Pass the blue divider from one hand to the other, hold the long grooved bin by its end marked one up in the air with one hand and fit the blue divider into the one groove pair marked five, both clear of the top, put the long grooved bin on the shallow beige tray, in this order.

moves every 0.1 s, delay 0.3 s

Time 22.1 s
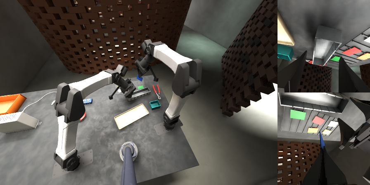C550 R507616383451585521448491415000 L485644366551583522463499593072

hold
hold
L499512503500501502500
L499519504500502500500
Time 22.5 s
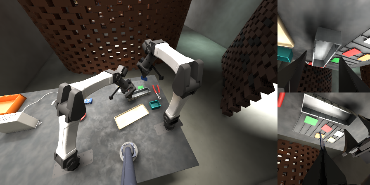C550 R512616382458588520452497412000 L485644366551583522463498593072

L499528504500502499500
L500536503499503499500
L500543501
L501543502
L501538503
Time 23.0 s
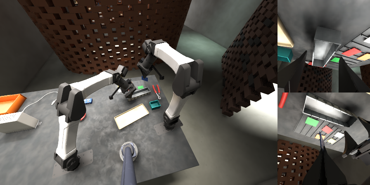C550 R512616382458589520453498412000 L484646367551583523463497593072

L501532503
L501524503500501498500
hold
hold
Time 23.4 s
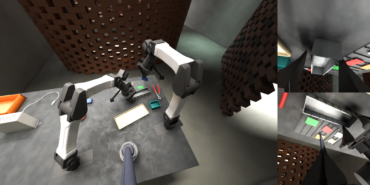C550 R512616382458589520453498412000 L484654366551583521464498593072

L499513502499501499460
L499513501499501499460
L498513500499501499460
L498513500499501499460
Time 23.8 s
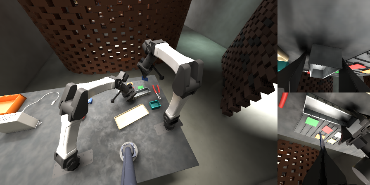C550 R512616382458589520453498412000 L485656367552583522464497593072

L498513500499501499490
L498513500499501499490
L498513500499501499490
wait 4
L500490502501501498500
R504488501 L499469503503500497500
R498492499504500500500 L491462497502497499500
R490497497503501500500 L482458489501492500500
R476505493501501499500 L472453484503485500500
R462512490499502498500 L463452480505478498500
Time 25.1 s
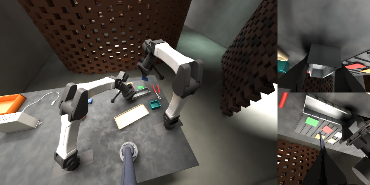C550 R512616382458589520453498412000 L485656367552582522464497593056

R448511488500502499500 L454459474505473498500
R441509489501503500500 L451467473506469498500
R439509490 L451471474506468498500
R439507491502506501500 L451474474506467498500
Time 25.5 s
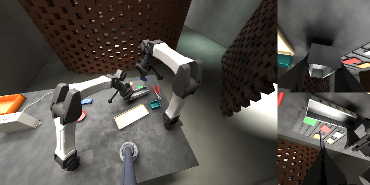C550 R506616379458589520455499411000 L478647360549583526456498590056

R438502491 L450476471504467498500
R437500492504506503500 L450479469503468499500
R436500492 L457482474502472499500
R438503493503506503500 L467486481502477500500
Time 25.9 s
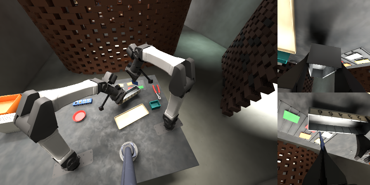C550 R487620372459590517457498410000 L462641346538584539432498573056

R447508494 L478491489
R458511496
R475513497
R487512500502505501500
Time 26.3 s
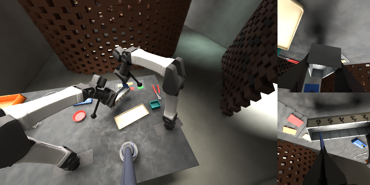C550 R472620367458589518457498410000 L453637340531583547419497558056

R493508502
hold
hold
hold
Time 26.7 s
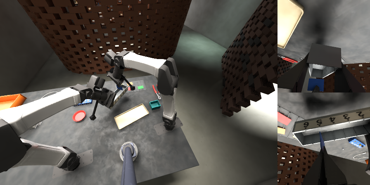C550 R465623365457588520454499411000 L452637339529583548416497555056

R498502500500502500500 L495498498500497500500
R499501500499502500500 L498500499500498499500
R499500499 L499500499499498499500
hold
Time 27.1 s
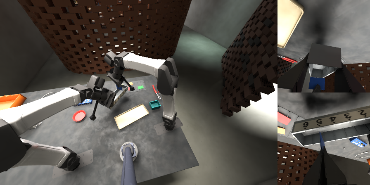C550 R465624365458588521453498412000 L452637339529583547416498555056

R499500499499502500500
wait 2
R498508500498501498500 L499497501501498499500
R498514501498500496500 L500494503502498498500
R498518502497500495500 L501491505503498498500
R498519502497500496500 L502487507504498497500
R498511501498501501500 L502484509506498497500
R498504501500502507500 L503481512508498496500
R498506500500502509500 L504480512
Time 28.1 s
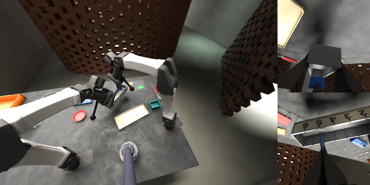C550 R465626365459589519454498411000 L452638339528584547416498554056

R498508499500502511500
R498505500
R498508501
R498507501500501506500
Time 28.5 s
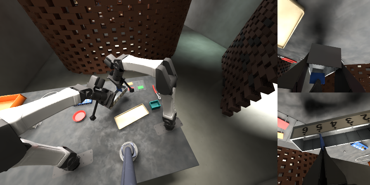C550 R465630365458589518453496412000 L451638338528584547416498554056

R498505501 L504480513
hold
R499500502
hold
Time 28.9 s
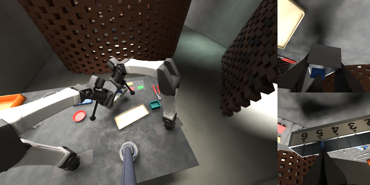C550 R465633365454587519453494412000 L451638338528584547416499554056

hold
R500499501
R500501501
R500504501
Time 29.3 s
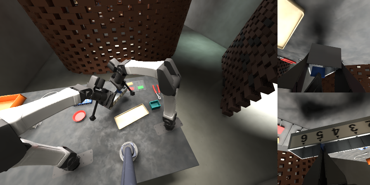C550 R464634365453586519454494412001 L451638338528584547415498553056

R500507501500502502500
R501507502
hold
R501503502
hold
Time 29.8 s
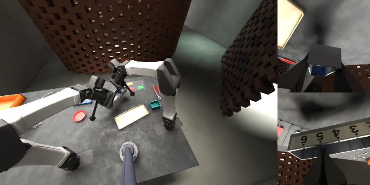C550 R464635365452586519454494412001 L451638338527584547415498553056

R501502502500502502520
hold
hold
hold
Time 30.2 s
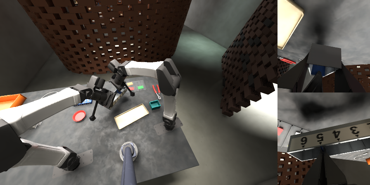C550 R464636365452586519454494412017 L451638338527584547415498553056

R500496502
R500485502501501502500 L505481511
R501471503501501503504 L505482509507500496500
R504458506 L506487503505502497500
R509447512502502504514 L509493496504506497500
